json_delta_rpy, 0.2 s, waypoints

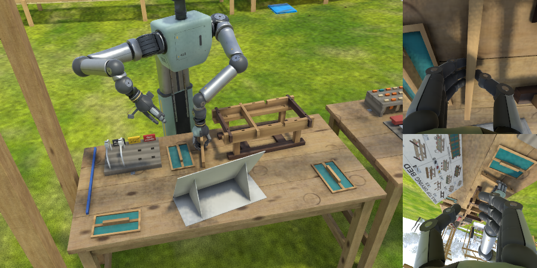R 455 -392 382, 29 50 -82, -95 7 -29, 34, tips 0 -27 145, 23 25 146, 0 25 146, -23 25 146. L 367 -123 39, 0 1 -100, 54 84 1, 11, tips 0 15 145, 23 -13 146, 0 -13 146, -23 -12 147. Base. Camera 1688 -946 1251, -69 43 -59, 56 82 -6

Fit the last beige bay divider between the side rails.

{"right": {"position": {"x": 0.6, "y": -0.8, "z": 0.3}, "rotation": {"roll": -0.3, "pitch": -0.1, "yaw": 0.1}, "grip": 0.26, "thumb": {"thumb_x": 0.0, "thumb_y": 0.4, "thumb_z": -0.1}, "index": {"index_x": 0.0, "index_y": -0.6, "index_z": -0.1}, "middle": {"middle_x": 0.0, "middle_y": 0.1, "middle_z": -0.1}, "ring": {"ring_x": 0.0, "ring_y": 0.1, "ring_z": -0.1}}, "left": {"position": {"x": -0.2, "y": -0.6, "z": 23.5}, "rotation": {"roll": 0.4, "pitch": -0.6, "yaw": 0.5}, "grip": 0.00, "thumb": {"thumb_x": 0.0, "thumb_y": -27.3, "thumb_z": -15.2}, "index": {"index_x": 0.0, "index_y": 15.5, "index_z": -6.5}, "middle": {"middle_x": 0.0, "middle_y": 14.0, "middle_z": -6.1}, "ring": {"ring_x": 0.0, "ring_y": 16.5, "ring_z": -7.5}}, "base": {"forward": -0.1, "left": -0.8, "turn_left": 0.0}}
